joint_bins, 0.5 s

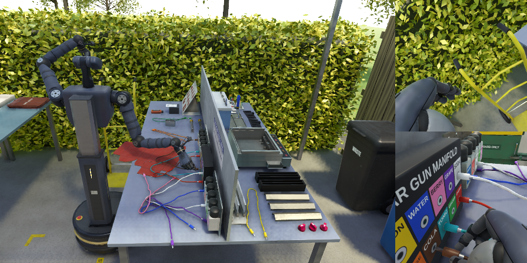R joints -15 15 118 86 -16 -60 81, -255 -732 60, 0 -61 -79, -100 0 0, 2, tips 16 34 124, 16 57 125, 7 45 62, -10 43 56, -22 42 51. L joints 129 33 -83 85 91 -99 52, 530 143 589, 0 0 -100, -100 0 0, 96, tips 15 12 123, 21 -106 124, 4 -106 125, -13 -107 122, -28 -104 102. Torso joints 759. Base. Camera -1713 -628 1081, 89 -7 -45, -6 -100 4

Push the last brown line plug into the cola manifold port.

127 134 127 120 125 130 130 0 128 128 128 128 128 128 128 128 128 128 128 128 128 128 128 128 128 128 128 128 128 128 255 128 128 128 128 128 128 128 128 128 128 128 128 128 128 128 128 128 128 128
